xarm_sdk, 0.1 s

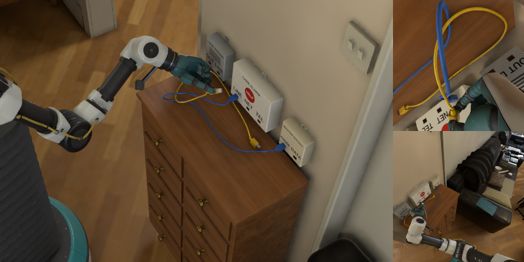R 545 -472 103, 8 -98 -18, 72 18 -67, 2, tips 14 35 124, 16 58 125, 6 45 63, -10 42 57, -22 42 51. Base. Camera -473 -1175 1511, 49 36 -79, 62 -79 2
arm.set_servo_cartesian([544.7, -472.0, 103.3, -105.3, 46.3, 173.4])
arm.set_gripper_position(16)
arm.move_thumb(14.2, 34.7, 124.0)
arm.move_index(15.8, 58.0, 125.1)
arm.move_middle(6.3, 45.1, 63.2)
arm.move_ring(-10.0, 42.2, 56.6)
arm.move_little(-21.7, 41.9, 51.2)
base.move(0.0, 0.0, 0.0)

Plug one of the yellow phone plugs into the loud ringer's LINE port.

arm.set_servo_cartesian([557.4, -436.4, 94.8, -98.4, 34.7, 187.5])
arm.set_gripper_position(0)
arm.move_thumb(15.7, 43.4, 121.4)
arm.move_index(17.1, 49.3, 122.3)
arm.move_middle(6.3, 45.0, 63.4)
arm.move_ring(-10.3, 42.0, 56.7)
arm.move_little(-21.3, 41.9, 51.1)
base.move(0.1, 0.0, 0.0)
